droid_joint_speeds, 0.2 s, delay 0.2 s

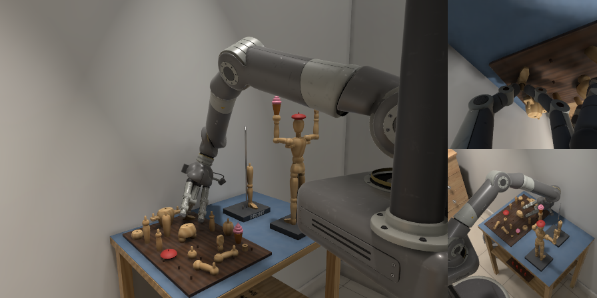R joints -26 67 -29 71 44 71 142, 720 231 47, -2 43 -90, -99 12 8, 7, tips 0 -17 176, 30 125 157, 0 13 178, -30 122 159. Torso joints 792. Camera -278 472 454, 91 -36 -19, -37 -93 -3

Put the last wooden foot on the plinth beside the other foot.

[0.00, 0.00, 0.00, 0.00, 0.00, 0.00, 0.00, 1.00, 0.000, 0.012, -0.013, 0.000, -0.023, 0.016, 0.000, -0.033, -0.021, 0.000, -0.019, 0.019, 0.000]
